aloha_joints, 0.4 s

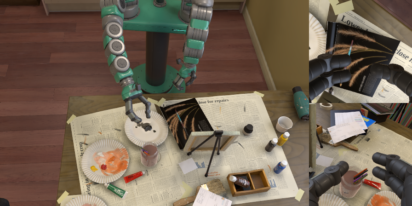R joints -25 16 18 14 49 8 -11, 944 -24 287, 76 49 -43, 62 -73 27, 34, tips 0 -26 145, 12 25 147, -12 25 147. L joints -7 11 4 21 -4 18 -48, 670 160 165, 15 -7 -99, -60 79 -15, 24, tips 0 22 130, 12 -20 131, -12 -20 131. Camera 1603 33 1365, -56 -1 -83, -7 100 3
[-0.127, 0.191, 0.072, 0.374, -0.071, 0.307, -0.834, 0.19, 0.000, 0.022, 0.130, 0.012, -0.020, 0.131, -0.012, -0.020, 0.131, -0.441, 0.287, 0.306, 0.249, 0.857, 0.147, -0.191, 0.27, 0.000, -0.026, 0.145, 0.012, 0.025, 0.147, -0.012, 0.025, 0.147]

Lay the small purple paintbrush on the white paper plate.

[-0.164, 0.213, -0.014, 0.373, -0.112, 0.273, -0.869, 0.19, 0.000, 0.021, 0.129, 0.012, -0.020, 0.131, -0.012, -0.020, 0.131, -0.387, 0.357, 0.189, 0.176, 0.849, 0.151, 0.025, 0.27, 0.000, -0.026, 0.145, 0.012, 0.025, 0.147, -0.012, 0.025, 0.147]
